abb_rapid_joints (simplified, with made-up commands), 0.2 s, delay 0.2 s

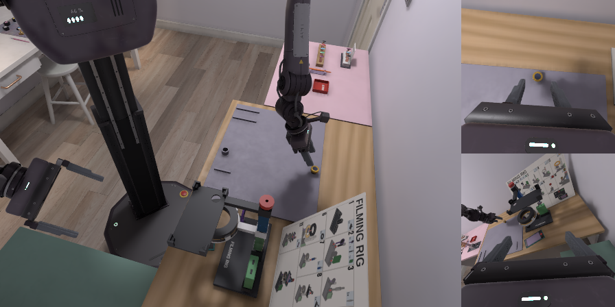R joints 96 88 -148 128 6 6 -101, 382 -163 291, 50 71 -50, 60 -70 -39, 110. L joints 65 73 -124 93 -14 -35 -36, 395 497 88, 36 34 -87, 69 -72 0, 52. Torso joints 936. Base. Camera 807 -78 833, -56 35 -75, 50 86 3
T_ROB_R: MoveAbsJ [96.5,88.2,-147.8,128.5,5.7,5.8,-101.4], v10, fine, tool0;
T_ROB_R: g_MoveTo 110.0;
T_ROB_L: MoveAbsJ [64.8,72.9,-124.0,92.8,-14.2,-35.1,-36.1], v10, fine, tool0;
T_ROB_L: g_MoveTo 51.7;
Set_torso [935.6];
Set_base [0.0,0.0,0.0];

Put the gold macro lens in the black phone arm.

T_ROB_L: MoveAbsJ [64.2,71.7,-123.9,91.1,-14.1,-34.3,-35.7], v40, fine, tool0;
Set_base [-0.2,0.1,0.0];
